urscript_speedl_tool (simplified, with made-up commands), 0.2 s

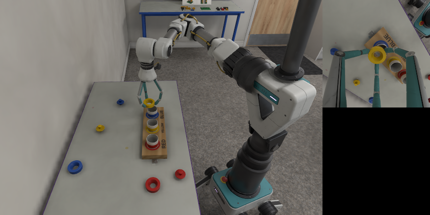R -62 639 796, 0 100 1, 35 1 -94, 50, tips 0 -29 198, 29 18 199, -27 18 199. Base. Camera 745, 0 65 76, 100 0 0

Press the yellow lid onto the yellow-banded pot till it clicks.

speedl(in_tool([-0.039, 0.218, -0.019, 0.00, 0.00, 0.00]), a=5)
rq_move(203)
set_thumb([0.000, 0.000, 0.000])
set_index([0.000, 0.000, 0.000])
set_middle([0.000, 0.000, 0.000])
set_base([0.000, 0.000, 0.00])
